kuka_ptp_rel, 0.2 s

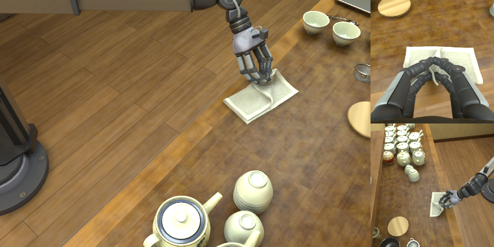R joints -84 292 292 -36 -64 149, 293 1154 48, 57 38 -73, 56 -83 0, 0, tips 18 -3 147, 18 6 149, -18 9 149, -18 -6 147. Torso joints 757. Camera 1017 854 791, -61 6 -79, 9 100 1

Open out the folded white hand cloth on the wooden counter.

PTP_REL {A1 0.04, A2 1.6, A3 1.6, A4 0.62, A5 -0.78, A6 0.11}
